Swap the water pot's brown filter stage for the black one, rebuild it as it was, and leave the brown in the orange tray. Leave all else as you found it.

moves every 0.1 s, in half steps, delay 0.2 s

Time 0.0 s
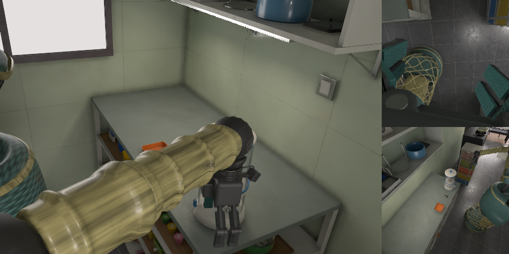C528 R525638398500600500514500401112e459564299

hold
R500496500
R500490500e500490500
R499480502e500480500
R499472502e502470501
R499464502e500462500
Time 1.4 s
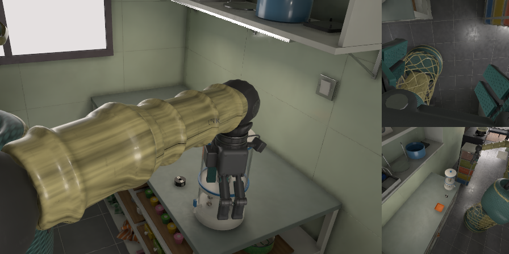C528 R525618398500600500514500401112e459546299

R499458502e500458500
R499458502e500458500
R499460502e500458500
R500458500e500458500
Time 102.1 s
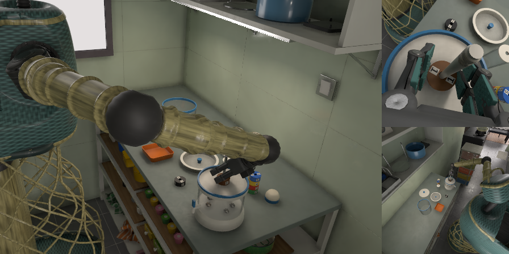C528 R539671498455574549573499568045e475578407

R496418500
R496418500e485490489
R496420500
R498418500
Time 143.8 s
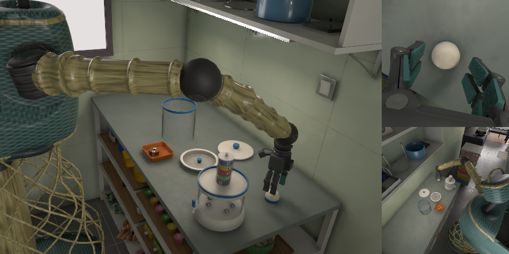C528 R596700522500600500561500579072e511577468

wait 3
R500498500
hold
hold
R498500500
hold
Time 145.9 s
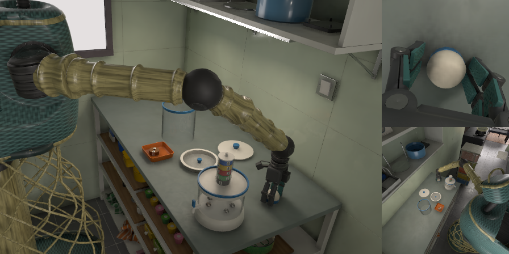C528 R596714522500600500561500579072e513585471

R498498500500500500460
R498498500500500500490
R498498502500500500490
R500498502500500500490
hold
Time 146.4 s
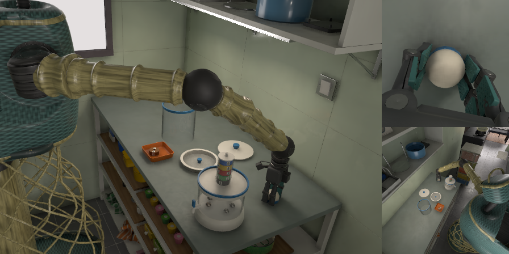C528 R596714522500600500561500579053e513586471

hold
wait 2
R498476500e497488490
R496450500500498500500e493470480
R490420497500494500500e486448469
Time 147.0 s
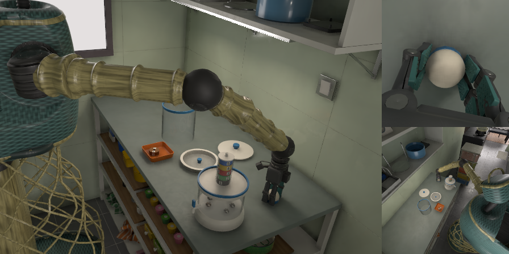C528 R596714522500600500561500579053e513586471

R478404493500488500500e482436459
R465396486500480500500e473426445
R455398480500474502500e467430438
R449400477498470502500e462436434
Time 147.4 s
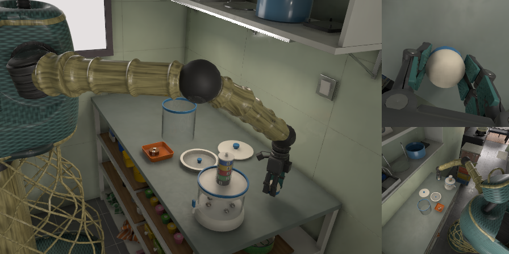C528 R593699521501600500558499582053e510575465

R447402477498470502500
R445402477500470502500
R443402477500468502500
R443402477498468502500e450458435
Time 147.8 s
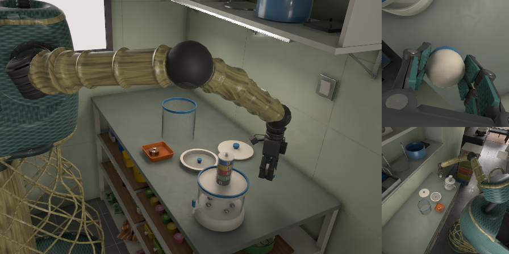C528 R583678516501600500539500592053e502561451

R443404475498470502500e448466435
R443406475500470502500e447468437
R441410475500470502500e447474439
R432422474498470502500e444484435
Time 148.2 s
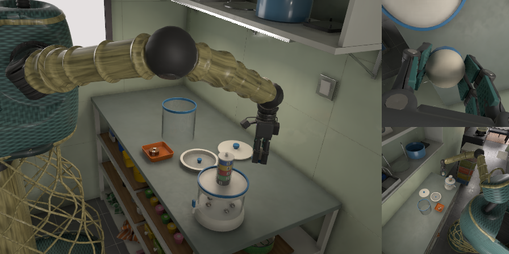C528 R571657511501600500517500599053e491551436

R424440468498472502500
R416460464500472502500
R412476463500472504500
R422496466498476504500e451528439
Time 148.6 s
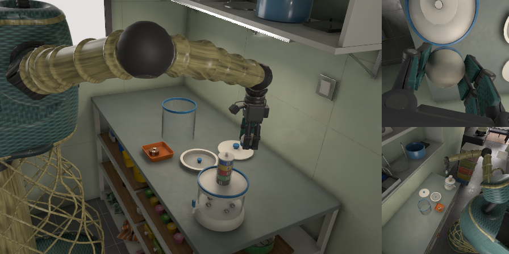C528 R557641505501600500495500600053e478547421

R443510477498482502500
R467526488498490502500
R486530497
R496520500
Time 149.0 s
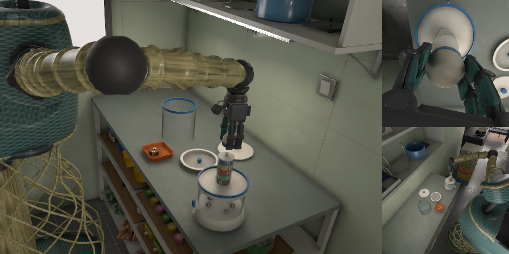C528 R541639498501600500478500597053e467552408

hold
hold
hold
hold
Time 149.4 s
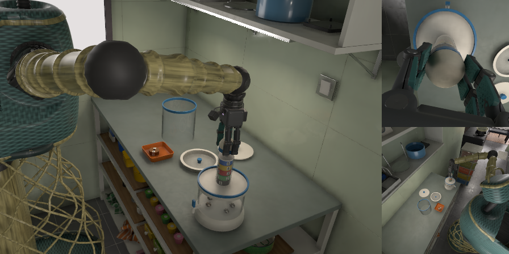C528 R540643497500600500476500597053e467553407

hold
R498500502
hold
hold
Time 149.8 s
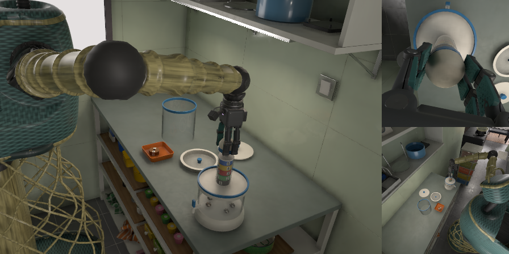C528 R539643497500600500476500597053e467553407

R500498502
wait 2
R500500502
R502504502
R502508502
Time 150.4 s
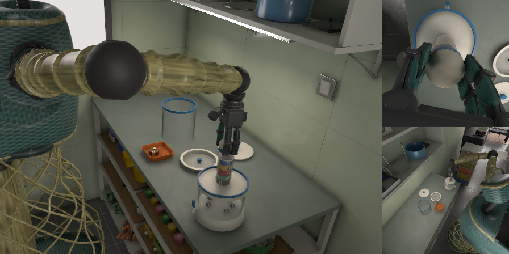C528 R539644497500600500476500597053e467553408

R500510502
R498510502
R498510502
hold
